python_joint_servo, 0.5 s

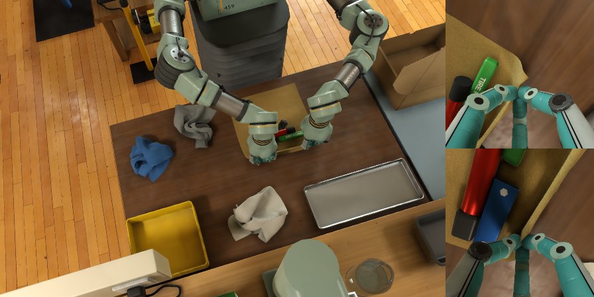R joints 102 13 -121 73 133 -79 79, 584 -80 821, 0 0 -100, 100 -7 0, 0, tips 0 -6 147, 6 7 147, -5 7 147. L joints 87 18 -90 72 122 -107 -31, 588 90 836, 0 0 -100, 50 87 0, 0, tips 0 6 147, 7 -7 147, -7 -4 142. Torso joints 279. Base. Camera 1037 -252 1953, -42 5 -91, 27 96 -7
right.servo_j([1.772, 0.219, -2.117, 1.269, 2.320, -1.374, 1.384])
right.gripper.move(0.000)
right.move_thumb(0.000, -0.006, 0.147)
right.move_index(0.006, 0.007, 0.147)
right.move_middle(-0.005, 0.007, 0.147)
left.servo_j([1.519, 0.309, -1.566, 1.261, 2.121, -1.870, -0.544])
left.gripper.move(0.000)
left.move_thumb(0.000, 0.006, 0.147)
left.move_index(0.007, -0.007, 0.147)
left.move_middle(-0.007, -0.004, 0.142)
torso.move(0.279)
base.move(0.000, 0.000, 0.000)

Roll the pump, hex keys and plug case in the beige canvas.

right.servo_j([1.816, 0.257, -2.106, 1.385, 2.306, -1.378, 1.379])
right.gripper.move(0.028)
right.move_thumb(0.000, 0.018, 0.131)
right.move_index(-0.021, -0.013, 0.123)
right.move_middle(0.020, -0.012, 0.124)
left.servo_j([1.536, 0.350, -1.583, 1.385, 2.135, -1.866, -0.462])
left.gripper.move(0.020)
left.move_thumb(0.000, -0.017, 0.132)
left.move_index(-0.022, 0.013, 0.123)
left.move_middle(0.011, 0.006, 0.129)
